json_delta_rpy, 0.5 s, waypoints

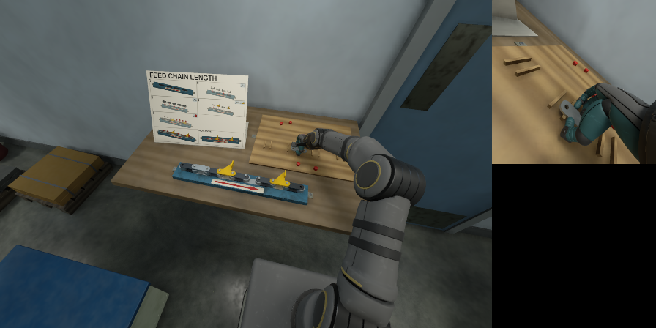R 652 97 872, 1 18 -98, 99 12 3, 10, tips 14 23 90, 14 56 90, 5 36 59. Base. Head 13 50. Camera 15 176 1504, 62 14 -77, 23 -97 0

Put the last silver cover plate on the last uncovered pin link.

{"arm": {"position": {"x": 0.6, "y": -0.5, "z": 0.1}, "rotation": {"roll": -0.5, "pitch": -0.4, "yaw": -0.1}, "grip": 0.00, "thumb": {"thumb_x": 0.3, "thumb_y": 4.7, "thumb_z": -0.6}, "index": {"index_x": 0.5, "index_y": -4.6, "index_z": -0.6}, "middle": {"middle_x": 0.0, "middle_y": 1.1, "middle_z": -4.9}}, "base": {"forward": -0.9, "left": -0.2, "turn_left": 0.0}}
